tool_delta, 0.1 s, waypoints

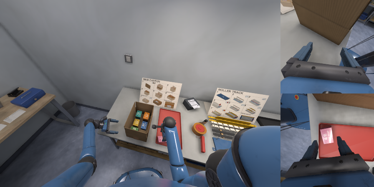R 184 775 280, 0 100 0, -2 0 100, 63. L -209 806 368, 84 53 11, 13 0 -99, 94. Base. Camera 882, 0 72 70, 100 0 0

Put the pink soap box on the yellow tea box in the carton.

R493500530500500500500 L501500500500500500500 B500500500
